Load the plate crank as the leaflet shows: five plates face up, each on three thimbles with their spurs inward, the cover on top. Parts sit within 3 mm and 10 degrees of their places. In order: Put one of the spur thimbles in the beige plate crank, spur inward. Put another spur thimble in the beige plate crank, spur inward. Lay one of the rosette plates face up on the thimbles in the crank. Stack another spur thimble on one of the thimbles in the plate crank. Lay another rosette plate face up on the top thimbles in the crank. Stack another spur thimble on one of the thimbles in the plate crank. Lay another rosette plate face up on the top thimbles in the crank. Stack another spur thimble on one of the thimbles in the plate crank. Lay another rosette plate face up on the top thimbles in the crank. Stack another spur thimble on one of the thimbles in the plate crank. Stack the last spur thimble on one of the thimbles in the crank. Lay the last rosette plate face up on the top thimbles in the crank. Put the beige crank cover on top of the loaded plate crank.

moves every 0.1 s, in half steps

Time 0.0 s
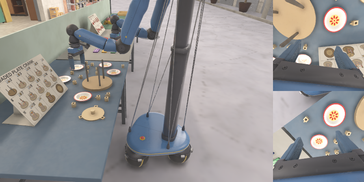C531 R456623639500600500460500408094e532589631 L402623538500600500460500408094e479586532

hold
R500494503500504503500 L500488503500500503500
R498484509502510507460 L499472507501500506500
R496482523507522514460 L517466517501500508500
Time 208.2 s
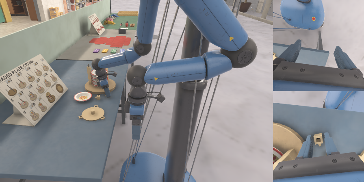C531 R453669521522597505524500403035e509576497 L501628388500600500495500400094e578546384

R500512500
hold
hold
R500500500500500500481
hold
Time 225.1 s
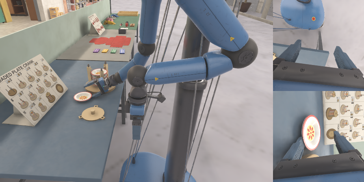C531 R418660515409537483463407493084e513576497 L502628388500600500495500400094e578546384

R500500500500500500460
hold
R500498500500500500460
R500498500500500500460
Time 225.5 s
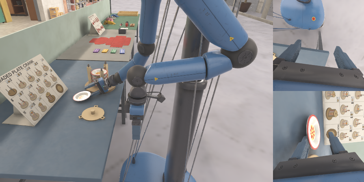C531 R418660515409537483463407493049e513576497 L501628388500600500495500400094e578546384

R500500500500500500460
R500500500500500500460
hold
hold
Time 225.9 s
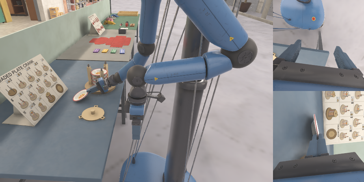C531 R418660515409537483463407493003e513576497 L501628388500600500495500400094e578546384

hold
hold
R500480500
R498456499
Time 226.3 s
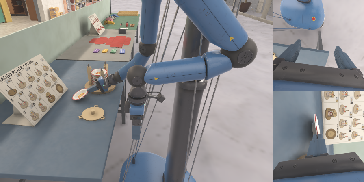C531 R418657515409538483463407493003e515576495 L501628388500600500495500400094e578546384

R492426491501500506500
R483402483500500510500
R468388482496500517500
R458382488495498522500
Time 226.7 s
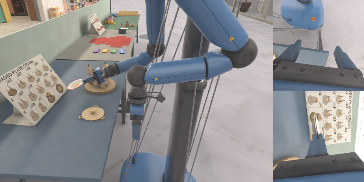C531 R413636512406530482471405494003e526575489 L502628388500600500495500400094e578546384

R462382518493494520500
R476386550492492516500
R505404579493492515500
R534428591494494516500
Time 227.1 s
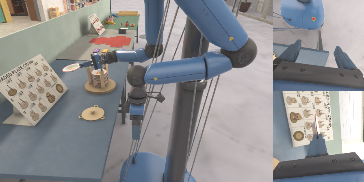C531 R411613524405518476482402498003e524576488 L501628388500600500495500400094e578546384

R564460595496500515500
R583486595497504516500
R593506588498506514500
R594518584500506513500
